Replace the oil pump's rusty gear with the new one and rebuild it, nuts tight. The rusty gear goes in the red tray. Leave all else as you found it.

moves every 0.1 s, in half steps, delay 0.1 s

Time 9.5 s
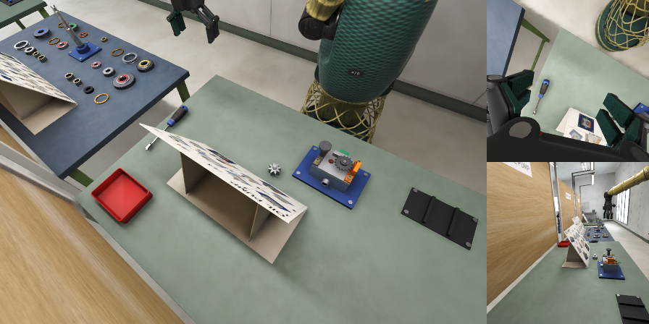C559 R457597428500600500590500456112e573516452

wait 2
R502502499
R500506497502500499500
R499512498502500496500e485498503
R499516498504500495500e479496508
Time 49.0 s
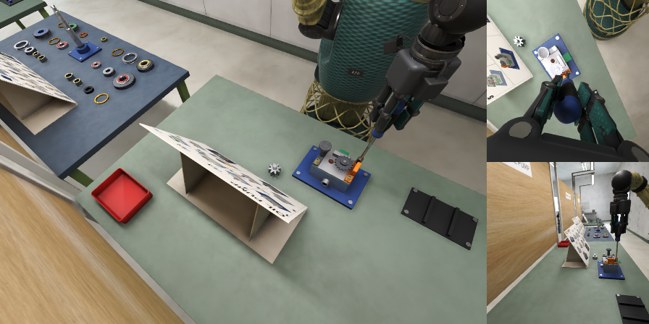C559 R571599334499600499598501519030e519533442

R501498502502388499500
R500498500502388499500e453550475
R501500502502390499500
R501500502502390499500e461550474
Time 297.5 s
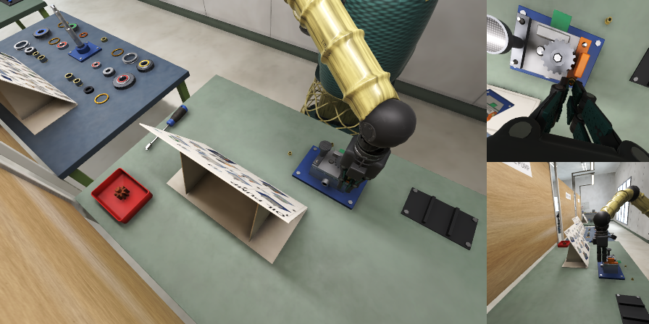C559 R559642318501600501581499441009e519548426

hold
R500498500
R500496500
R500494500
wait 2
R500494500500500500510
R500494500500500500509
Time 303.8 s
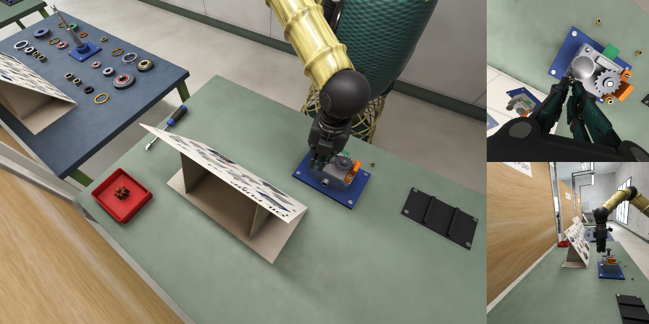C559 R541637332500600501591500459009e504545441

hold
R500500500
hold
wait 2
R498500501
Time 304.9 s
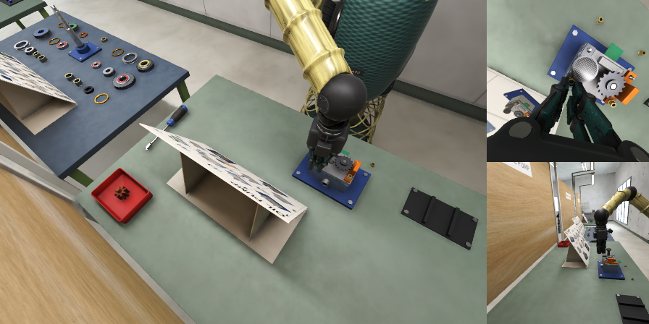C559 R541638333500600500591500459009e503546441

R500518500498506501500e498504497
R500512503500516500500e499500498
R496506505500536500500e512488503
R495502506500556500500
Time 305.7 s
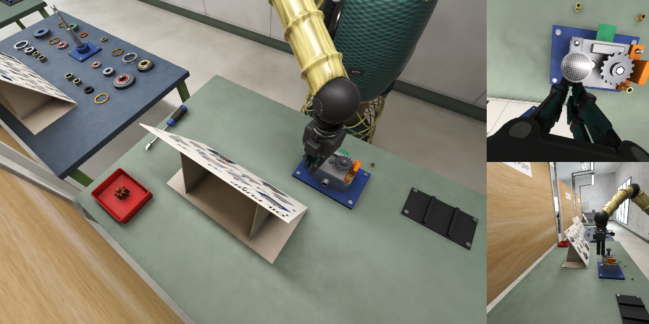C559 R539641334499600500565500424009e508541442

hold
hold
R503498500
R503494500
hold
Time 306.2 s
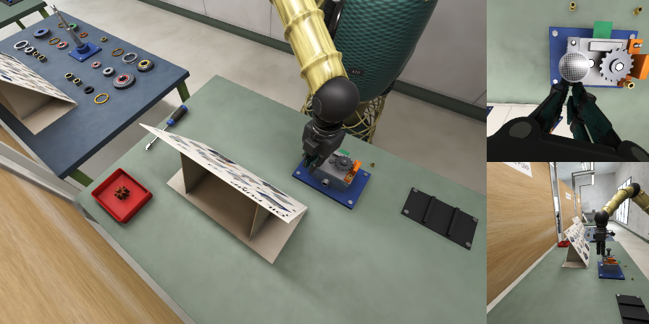C559 R539641334499600499561500421009e509541443

hold
R503494500502500499510
R503494500502500499509
R501496502
hold
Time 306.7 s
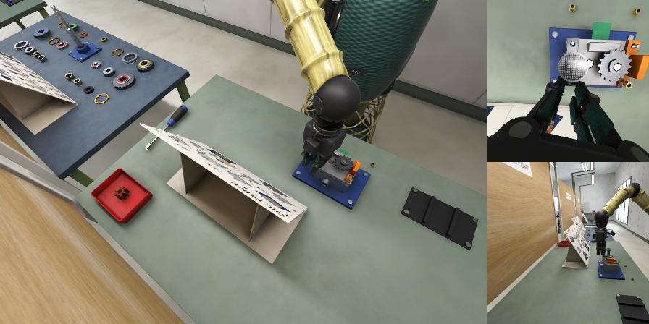C559 R539641334500600500561500421018e509540443

hold
hold
R502476499500498500500
R505448496500494500500
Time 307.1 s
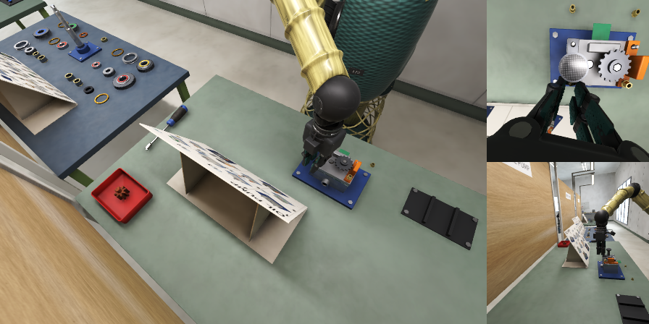C559 R539640334500600500561500421018e509540443

R516422491500480500500e506490508
R529414482501464502500e506498498
R547430466501440502500e508512477
R566456455500420500500e509526454
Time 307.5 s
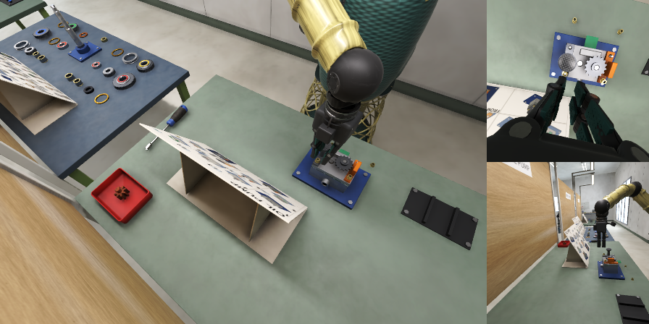C559 R543624331499600500576500435018e510539444

R575486451500408500500e509538441
R574506452500404500500e509544437
R568520461500404500500e506548439
R562524473500406500500e498546450
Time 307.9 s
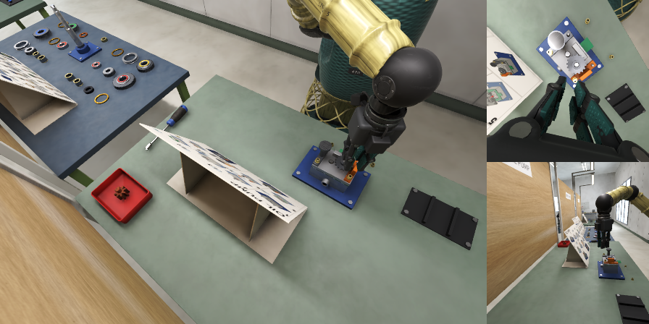C559 R559621321499600500600501498018e513546433

R552526490499406498500e487542465
R540524508499406498500e478536479
R529524526500406500500e466532495
R519522540500406500500e457530506
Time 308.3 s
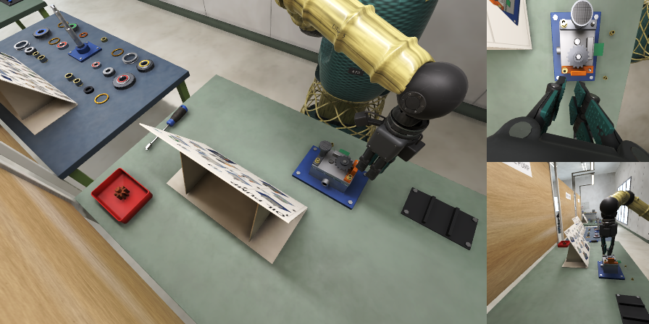C559 R569627321500600500577501564018e511555425

R511520556500406500500e447528516
R504518566502406499500e442528525
R497518578502406499500e435530532
R492520585502406499500e431534538
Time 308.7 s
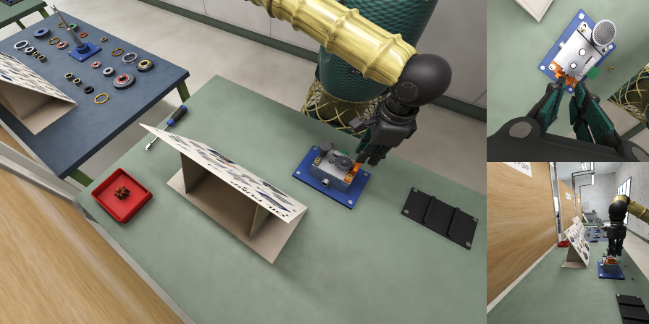C559 R571631333500600499516501599018e500561428

R488522590502406499500e432536539
R490528591503406500500e435540540
R490536591501406502500e438544537
R490546589503408500500e439550534
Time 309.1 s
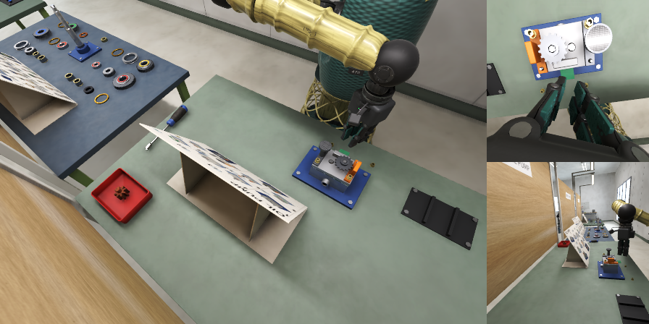C559 R569637353500600499448500585018e485568436

R490560579503418500500e445552527
R492572565503430500500e454554518
R496570542502454499500e470546507
R498558521502480499500e484532499
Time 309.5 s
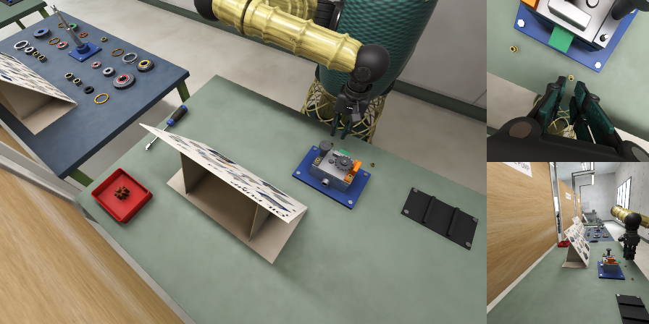C559 R567650368500600499410500543018e473579442

R500532507503494500500
R501510502
R500500500500500500500
hold
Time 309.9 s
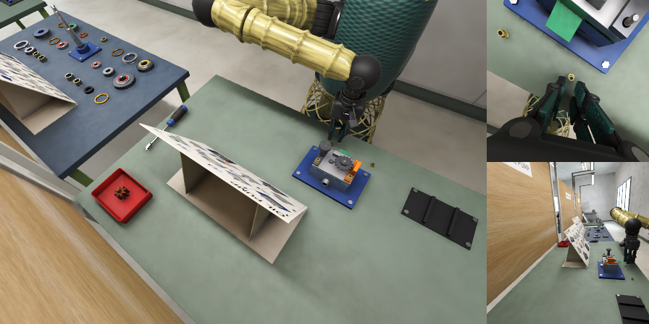C559 R566656370500600500407500538018e471584442

R500502500
R500514500
R500530500
R499536498
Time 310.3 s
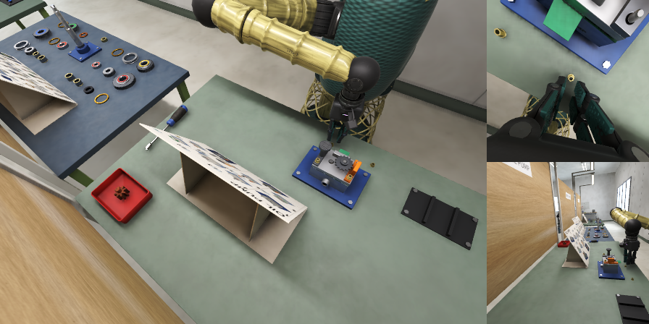C559 R566658370500600500407500538018e471584442

R499530498
R500516500e495514496
hold
hold
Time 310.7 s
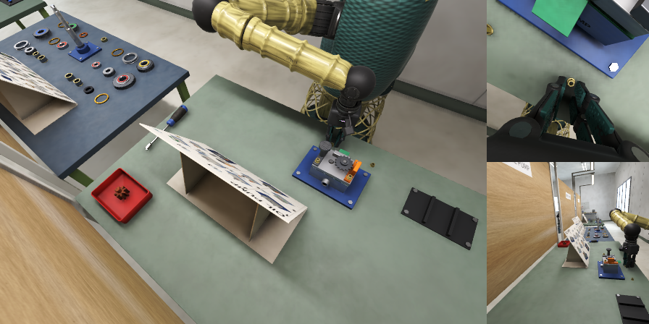C559 R566664370500600500407500538018e471587440

R501500502500500500482
hold
R500500500
hold
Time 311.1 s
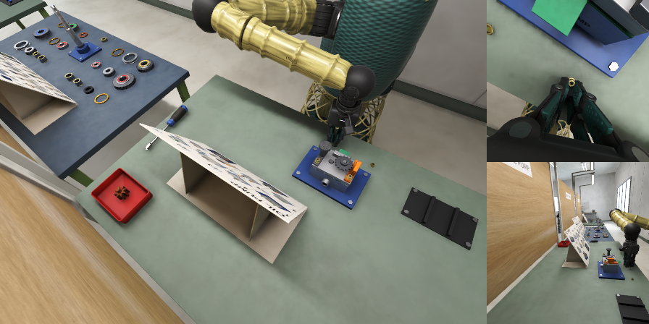C559 R566664370500600500407500538009e470587440

hold
hold
R502480499
R500456497
R496432495e503472515
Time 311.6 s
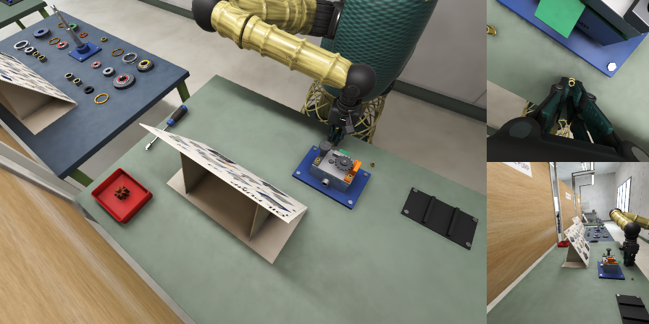C559 R566661370500600500407500538009e471586441

R493416490500502500500e505470516
R485412479e508470514
R475420466500502500500e509476509
R465440449e509486499
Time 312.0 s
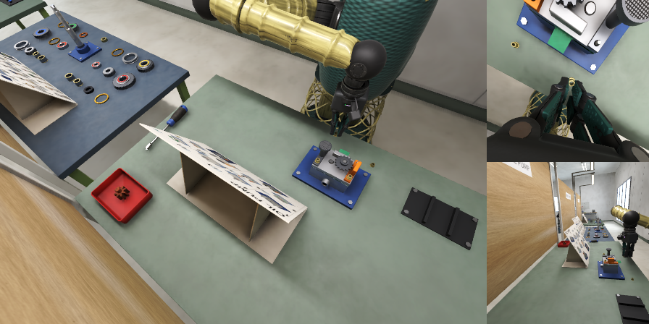C559 R563643366500600500408500539009e472580444

R457466437501504502500e507494493
R462492444e506502488
R473508463498502501500e500510490
R487510482
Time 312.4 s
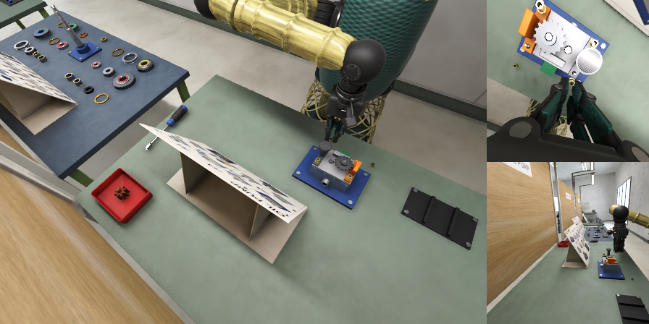C559 R555637355500600501409500541009e473579443

hold
hold
hold
R500500500
